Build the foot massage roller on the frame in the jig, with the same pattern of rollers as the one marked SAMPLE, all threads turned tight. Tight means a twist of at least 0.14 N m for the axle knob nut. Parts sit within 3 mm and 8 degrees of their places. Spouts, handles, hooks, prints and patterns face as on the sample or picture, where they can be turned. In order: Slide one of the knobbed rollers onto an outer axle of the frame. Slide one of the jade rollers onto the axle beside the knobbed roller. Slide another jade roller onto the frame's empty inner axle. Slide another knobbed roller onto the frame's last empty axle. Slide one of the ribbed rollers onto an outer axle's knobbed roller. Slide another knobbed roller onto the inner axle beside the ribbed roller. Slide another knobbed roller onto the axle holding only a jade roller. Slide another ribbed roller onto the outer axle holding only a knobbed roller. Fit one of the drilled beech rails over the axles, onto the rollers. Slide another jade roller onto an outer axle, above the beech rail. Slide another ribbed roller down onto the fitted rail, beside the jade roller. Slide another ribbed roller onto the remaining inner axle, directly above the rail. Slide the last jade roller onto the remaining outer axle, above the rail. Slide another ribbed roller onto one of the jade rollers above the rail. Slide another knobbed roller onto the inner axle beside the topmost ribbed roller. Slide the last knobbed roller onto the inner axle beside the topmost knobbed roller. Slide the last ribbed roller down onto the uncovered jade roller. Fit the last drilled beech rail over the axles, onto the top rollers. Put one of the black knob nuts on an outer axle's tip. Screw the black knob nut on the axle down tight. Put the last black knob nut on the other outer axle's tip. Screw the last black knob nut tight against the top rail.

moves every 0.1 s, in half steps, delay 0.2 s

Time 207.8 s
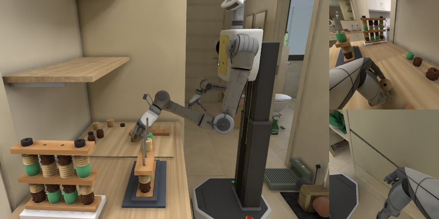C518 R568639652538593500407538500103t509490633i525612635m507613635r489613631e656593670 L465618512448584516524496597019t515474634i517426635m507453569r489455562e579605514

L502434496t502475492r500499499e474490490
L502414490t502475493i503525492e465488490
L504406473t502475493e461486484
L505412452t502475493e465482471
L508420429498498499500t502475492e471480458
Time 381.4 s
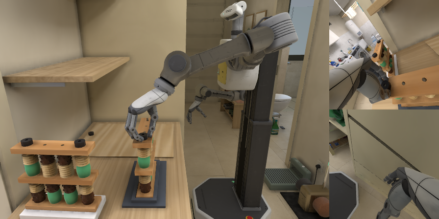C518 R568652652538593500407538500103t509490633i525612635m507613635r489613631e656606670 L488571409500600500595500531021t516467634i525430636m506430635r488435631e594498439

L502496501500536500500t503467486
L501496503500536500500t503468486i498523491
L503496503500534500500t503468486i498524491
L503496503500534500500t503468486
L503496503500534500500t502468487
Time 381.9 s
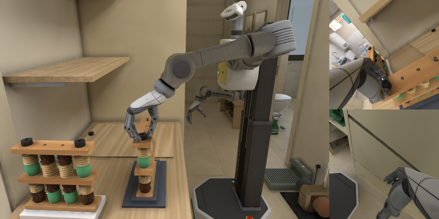C518 R567651652538593500407538500103t509490633i525612635m507613635r489613631e656606670 L488571409500600500600500502019t516466634i524429636m506432635r488436631e594506437

L505496504500522500500t502468487
L505496504498510499500t502468487
Lt502468487
Lt502469487i499525491
L503496503500500500500t501476491i499519494m500506498
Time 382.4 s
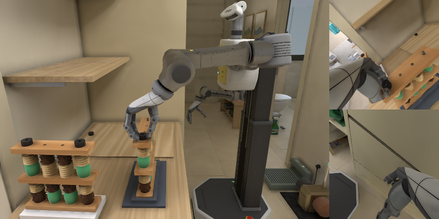C518 R567651652538593500407538500103t509490633i525612635m507613635r489613631e656606670 L487571409500600500599500484019t516465634i523429636m506432635r488436631e592511436

L503496503500494500500t500492497i499507498m500502499
L503496503500488500500t500501500i499500500m500499500
L503496503500486500500i500499500r500499500
L503496503500486500500i500499500m500499500r500498500
L503496503500490500500t500500499r500498500
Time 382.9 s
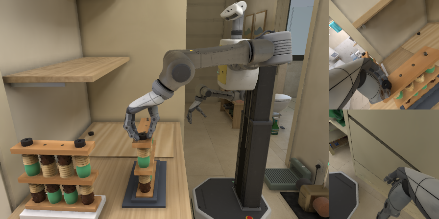C518 R568651652538593500407538500103t509490633i525612635m507613635r489613631e656606670 L487571409500600500600500491023t516468634i524427636m506431635r488436631e593509436

Lt500502500i499497500m500497500r500496500
Lt499507500i500494500m500493500r500491500
Lt499509500i501494499m501491499r500489500
Lt499506500i501498499m501495500r500491500
hold
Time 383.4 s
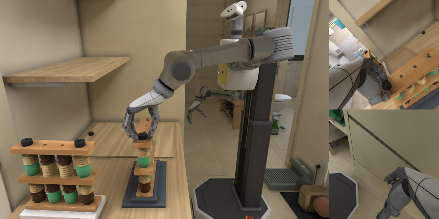C518 R568651652538593500407538500103t509490633i525612635m507613635r489613631e656606670 L487571409500600500600500495036t515474634i524421636m506423635r488426631e593507437

L502486505t500502500i501500500m500499500r500497500
L501460512m500499500
L496448533500498500500
L484462572
L476484604500496500500
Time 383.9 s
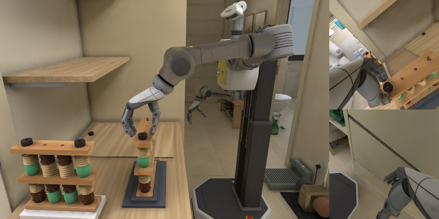C518 R568651652538593500407538500103t509490633i525612635m507613635r489613631e656606670 L487565411500600500600500496041t514478634i525421635m506421635r488420631e594503438

L471494615
L471498615500496500500
L471500615
L471502615502496501500
L470506614502496501500
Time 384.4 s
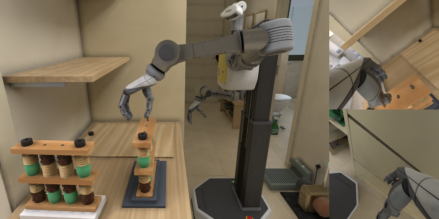C518 R568651652538593500407538500103t509490633i525612635m507613635r489613631e656606670 L480563439501600499600499499041t514478634i525421635m506421635r488420631e592504438

L466516612
L462530606500496500500
L460544601
L458558591501496503500
L459566585
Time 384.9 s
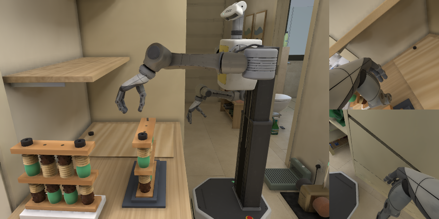C518 R567651652538593500407538500103t509490633i525612635m507613635r489613631e656606670 L470569466501600500600499503041t514478634i525421635m506421635r488420631e579526437

L459572580500496500500
L457572579500496500500
L455574578
L455574578499498502500
L455572578499496502500
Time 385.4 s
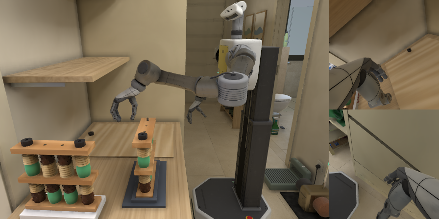C518 R567651652538593500407538500103t509490633i525612635m507613635r489613631e656606670 L458588487501600500600499506041t514478634i525421635m506421635r488420631e561548446

L451568577
L441558576500496500500e433550568
L428546575500496500500e428538575
L418532572499496502500e423526581
L412522567501496503500
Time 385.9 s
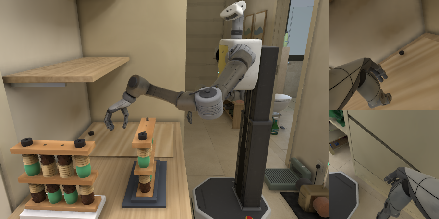C518 R568651652538593500407538500103t509490633i525612635m507613635r489613631e656606670 L443605506501600500600499509041t514478634i525421635m506421635r488420631e544562463

L405508562501496503500
L402504560499496502500
L403500559499496502500
L403502559499496502500
L404506555498496504500
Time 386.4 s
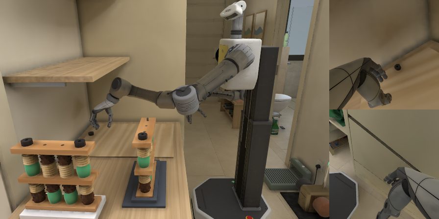C518 R568652652538593500407538500103t509490633i525612635m507613635r489613631e657606670 L419608523501600500599499512041t514478634i525421635m506421635r488420631e524563487

L419514546500496504500
L453528527
L481532509
hold
hold
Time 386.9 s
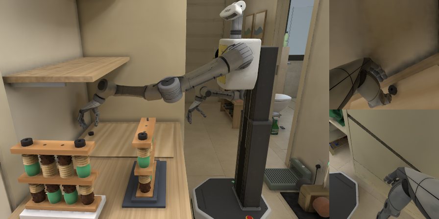C518 R567652653538593500407538500103t509490633i525612635m507613635r489613631e657605670 L402614533501600500599499514041t514478634i525421635m506421635r488420631e512559511

hold
hold
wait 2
L503498499
L502500496
hold
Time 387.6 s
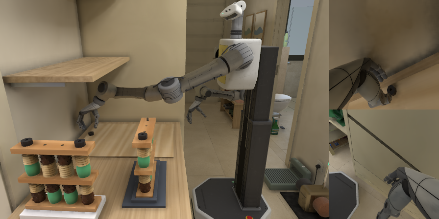C518 R568652653538593500407538500103t509490633i525612635m507613635r489613631e657605670 L402615533500600500599500514041t514478634i525421635m506421635r488420631e512560511

L503498497
hold
hold
L504516502
L503534503
